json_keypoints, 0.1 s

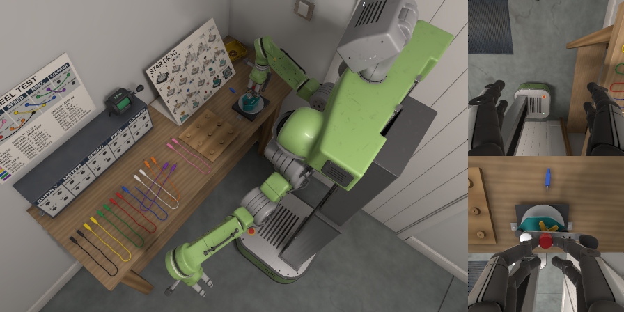R 446 -219 129, 0 1 -100, 2 -100 -1, 19, tips 18 -17 147, 18 18 148, -18 17 147, -18 -17 147. L 150 567 152, 1 -1 -100, 100 0 1, 126, tips 18 74 147, 18 -74 147, -18 -74 147, -18 74 147. Base. Camera -26 639 1309, 26 -39 -88, -79 -62 4
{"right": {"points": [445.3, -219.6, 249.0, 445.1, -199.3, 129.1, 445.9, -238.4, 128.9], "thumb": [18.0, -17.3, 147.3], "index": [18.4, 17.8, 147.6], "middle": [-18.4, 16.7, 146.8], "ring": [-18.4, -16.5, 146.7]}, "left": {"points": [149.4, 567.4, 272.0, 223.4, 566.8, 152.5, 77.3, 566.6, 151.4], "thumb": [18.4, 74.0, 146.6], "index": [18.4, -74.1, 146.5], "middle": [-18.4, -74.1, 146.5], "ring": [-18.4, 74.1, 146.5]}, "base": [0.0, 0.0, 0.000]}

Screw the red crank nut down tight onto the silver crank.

{"right": {"points": [445.7, -220.0, 248.6, 445.2, -207.9, 128.7, 446.3, -230.8, 128.6], "thumb": [18.0, -9.3, 144.3], "index": [18.4, 5.8, 142.6], "middle": [-18.4, 6.7, 142.8], "ring": [-18.4, -7.5, 142.7]}, "left": {"points": [149.5, 567.4, 271.9, 223.5, 566.8, 152.5, 77.4, 566.6, 151.3]}}
